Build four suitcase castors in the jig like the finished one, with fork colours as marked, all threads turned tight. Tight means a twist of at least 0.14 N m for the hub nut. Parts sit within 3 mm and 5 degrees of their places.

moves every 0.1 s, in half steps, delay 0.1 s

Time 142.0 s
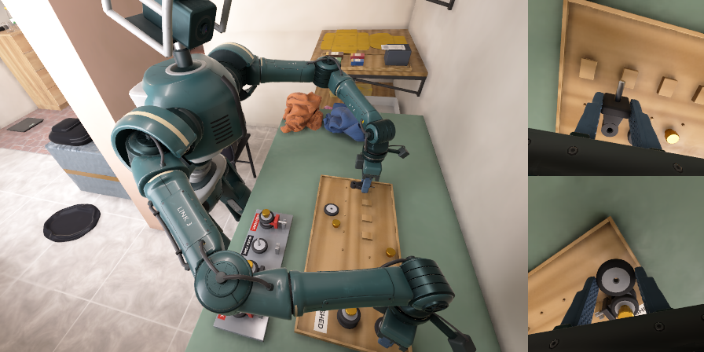C543 R552655290501600499444499417049e474599284 L571659393500600501475501403033e548587461

R396490523502498501500 L412484448
R396494523502498501500 L412488448
R396496523 L413488446
R395498525501498503500 L411490445
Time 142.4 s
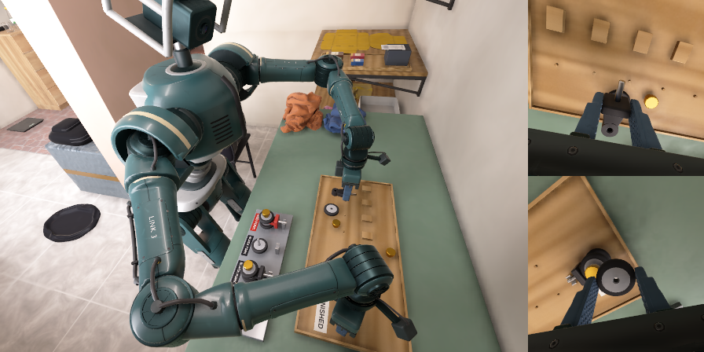C543 R534653293501600499445499416049e459597278 L555656384500600501475501403033e548585456

R396500523 L413492446
R398502524502498501500 L413496446
R396502523 L412496448
R396502523502498501500 L410498447
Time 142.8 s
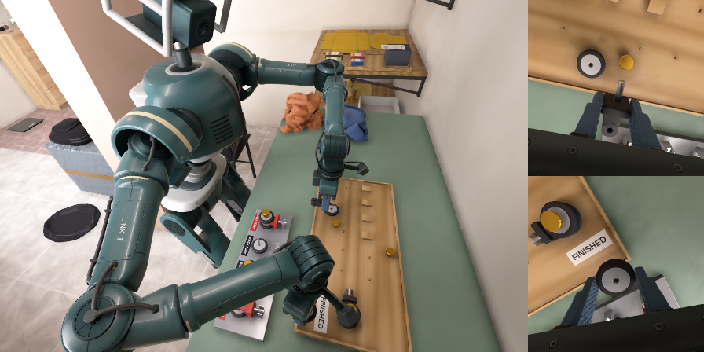C543 R510653299501600499446499416049e436591274 L535655371500600501475501403033e546585441

R398504524 L410498447
R398506524502498501500 L411500445
R399508522 L413502446
R409512520500498500500 L413504446
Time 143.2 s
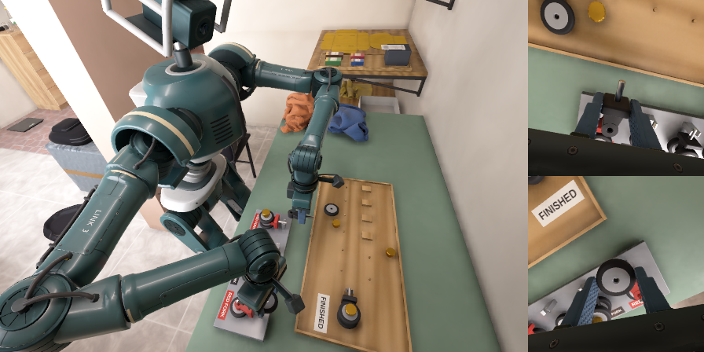C543 R491654303501600499447500415049e423584274 L519654361501600501475501403033e542586430

R428514517 L412506448
R454512510 L421508452
R480506503502498501500 L439512462
L461512475
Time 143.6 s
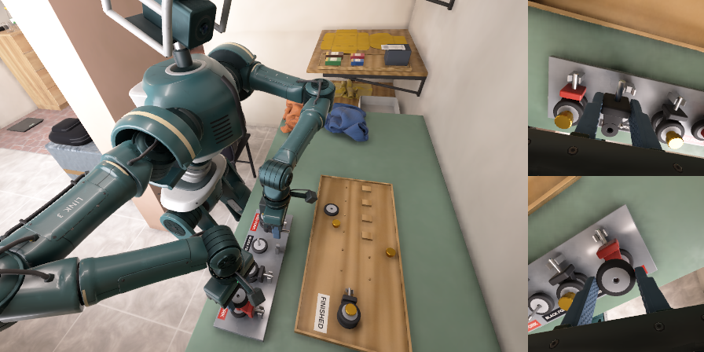C543 R476657306501600499448500415049e411575278 L501656350501600501475501403033e534588416

L483506489
hold
hold
L500500500
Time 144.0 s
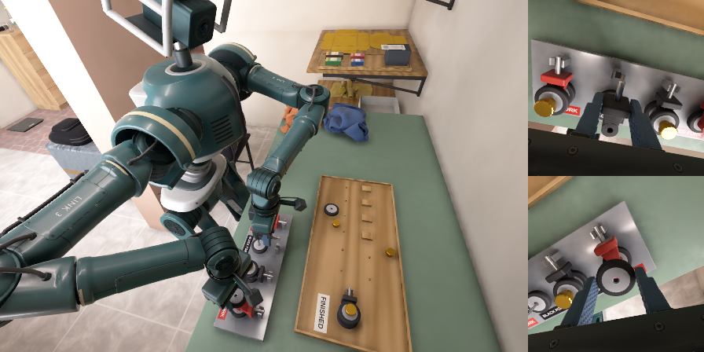C543 R475657306500600500449500414049e410575278 L496657347501600500475500403033e531589412

R501504498 L499506502
R500512496499500502500 L501516503
R498518495 L501522503503500499500
R499520497 L501522503
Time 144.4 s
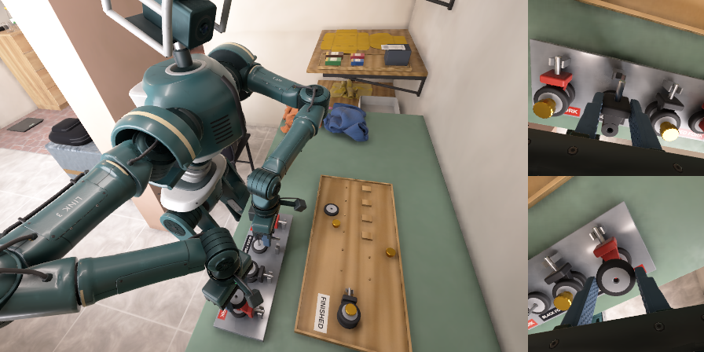C543 R475658306500600500449500414049e411575278 L496659347501600500475500403033e531590412

R500520500 L499524502
R500522500 L500528500
R500522500 L500530500
R500516500 L500530500
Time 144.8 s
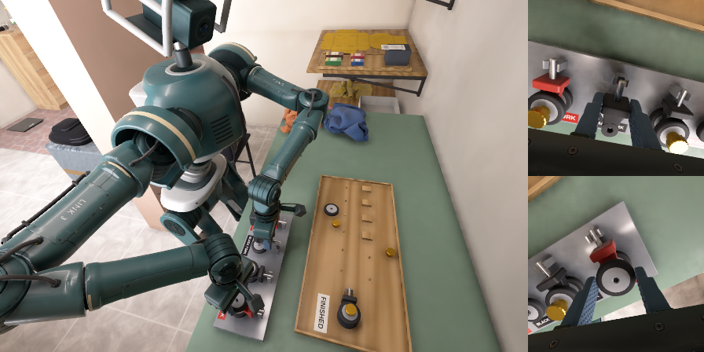C543 R475663306500600500449499414049e413577277 L496665348501600502475502403033e529593411

R500508500 L500524500
L500516500
R500502500 L500510500
hold
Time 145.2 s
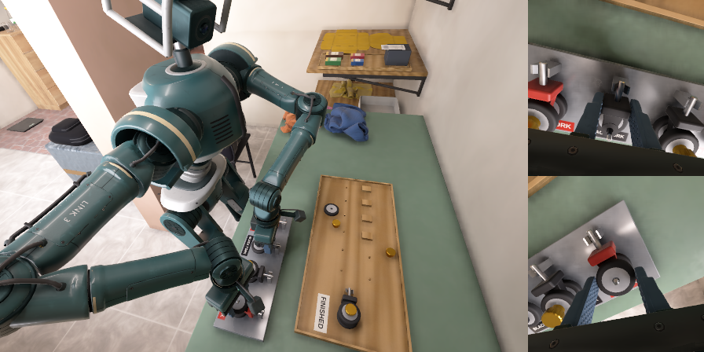C543 R475664306500600500449500414049e413578277 L496669348501600502475502403033e529595411

hold
R500502500500500500510 L500502500500500500510
R500502500500500500509
hold
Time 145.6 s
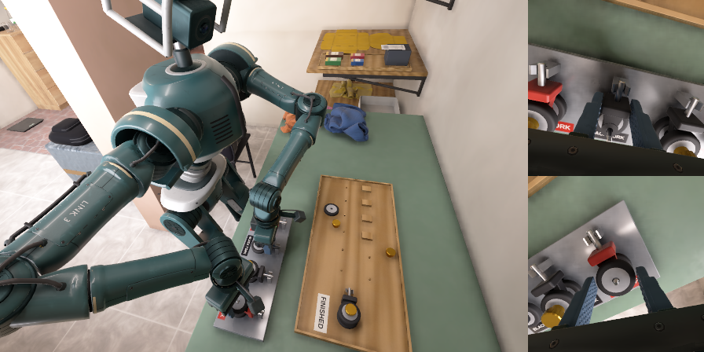C543 R475665306500600499449499414059e413578277 L496670348501600501475502403043e529595411

hold
R500488500 L500488500
R500468500500496500500 L500468500
R519454507500492500478 L512446508
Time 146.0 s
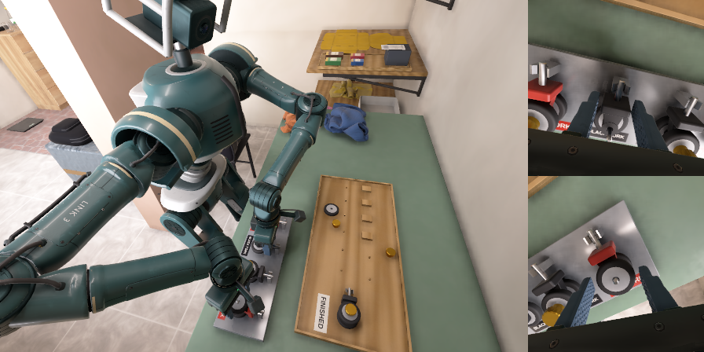C543 R475662305500600500449499414058e412577277 L496667348501600501475502403043e529594411

R552454518500492500500 L533434524
R583466527500492500500 L559440539500500500518
R599480531500492500500 L575456550
R600490533500492500500 L583474557
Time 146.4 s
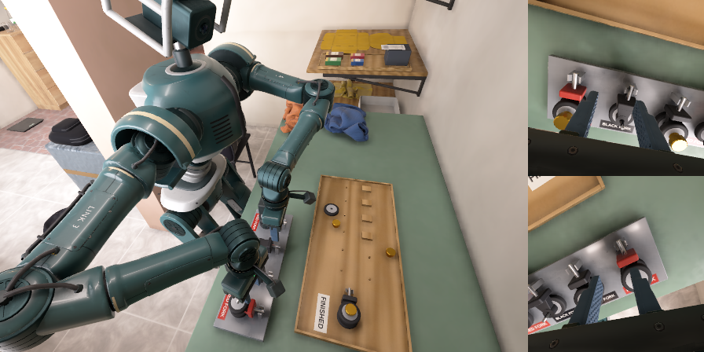C543 R487655309500600500454499411037e419582275 L504656353501600501475501403051e535588417

R602494534500492500500e614560501 L586488560
R602496534500492500500e614548510 L585496562
R600498533500492500500e611536517 L585502562
R600500533498492499500e604536525 L586508560
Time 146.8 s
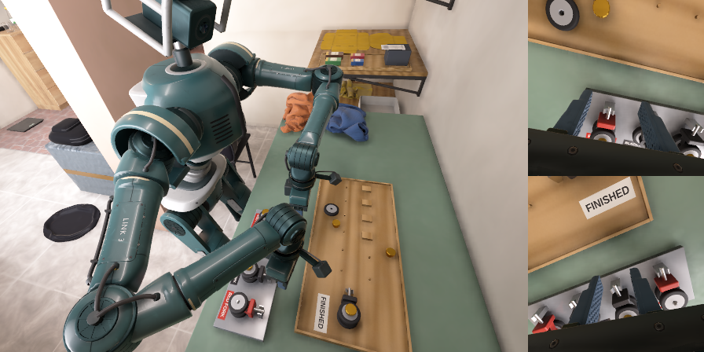C543 R511653317499600500460499408037e448597275 L524653367501600501475501403061e545584437

R600500533498492499500e601530532 L586514560
R600504533500492500500e598522537 L586522560
R600504533500492500500 L582532558
R600506533501492498500 L567540548
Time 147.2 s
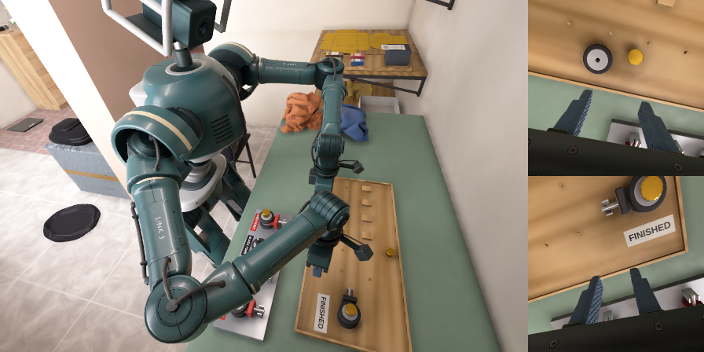C543 R532654325499600499465499406037e469602283 L542658380501600501475501403061e548586452

R600506533499492497500 L546544533
R601508532499492497500 L525536517
R600510533500490500500 L508518506
R601512532501492498500 L502506501
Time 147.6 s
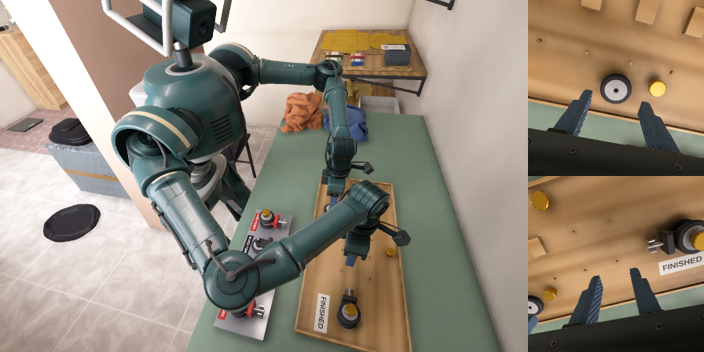C543 R550655331499600499470498405037e483603292 L548664385500600502475502403061e548589455

R600514533501492498500
R599518531499492497500
R599524531499492497500
R586530526499492497500
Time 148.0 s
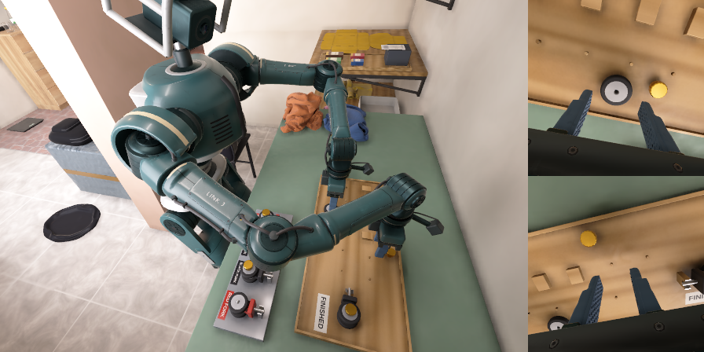C543 R570658338499600499476499403037e499602308 L548665385501600502475502403061e548589455

R564534520501492498500
R537528510501494498500
hold
R504504497
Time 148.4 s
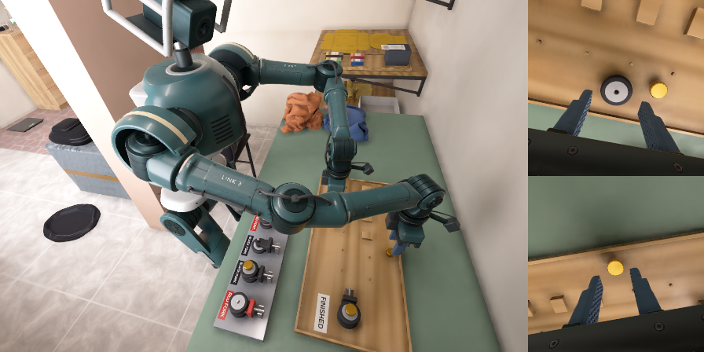C543 R582663342499600499481499402037e508601326 L548665385501600502475502403061e548589455

R501502498498500499500
hold
hold
R499518502 L500518500
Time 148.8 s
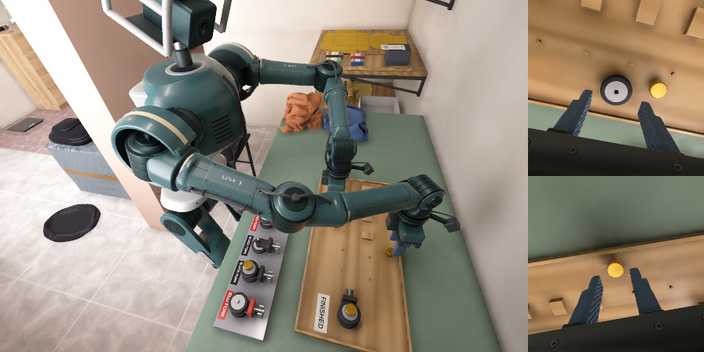C543 R582664342499600498481498402037e509601327 L548665385501600502475502403061e548589455

R499536502501500498500 L498538499499500502500
R498548504 L498550499
R500542500 L500546500
R500530500 L500532500
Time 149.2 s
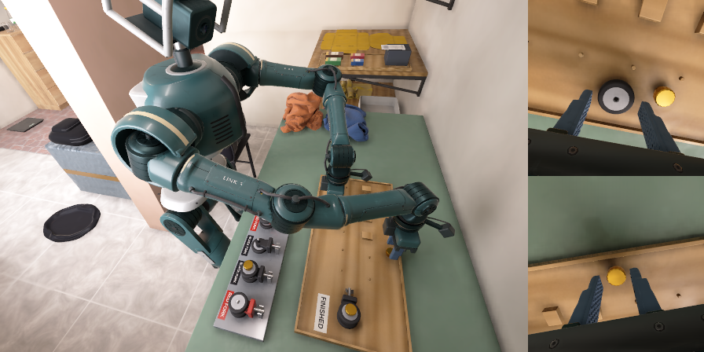C543 R582671342500600499481499402037e508603328 L548672384500600501475501403061e547593455

R500516500 L499516502
L500504500
hold
R500500500500500500475 L500500500498500499474
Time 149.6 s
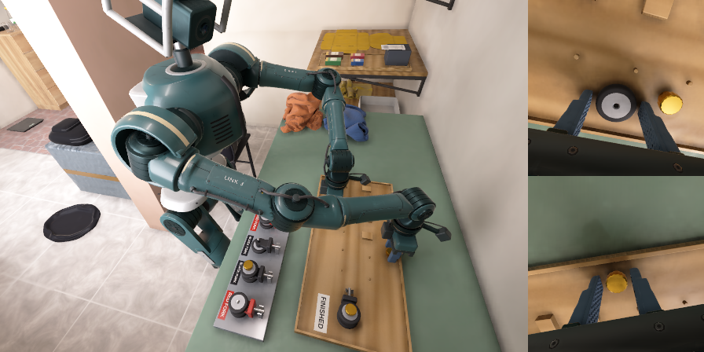C543 R582674342500600499481499402037e508605330 L548675385500600501475501403061e547595454

hold
L500500500500500500500
hold
R500496500 L500498500
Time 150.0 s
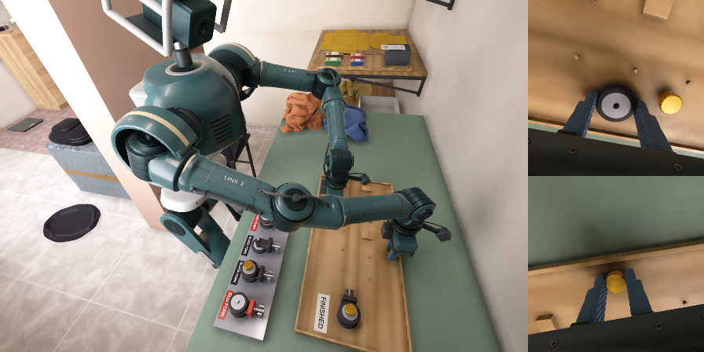C543 R582674342500600499481499402025e508605330 L548675385500600501475501403049e547595454

R496484498 L498484499
R489468494500498500500 L493468496
R468454488 L476450485
R447448481500498500500 L458438476
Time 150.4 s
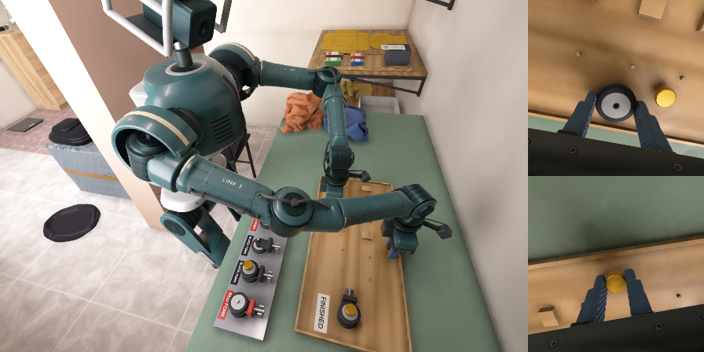C543 R579668341500600499482499402025e506604322 L546670383500600501475501403049e547592454

R425450475502498501500 L438438463
R412458470502496501500e438504403 L422448455
R404468468 L409460449
R402474467 L406470447
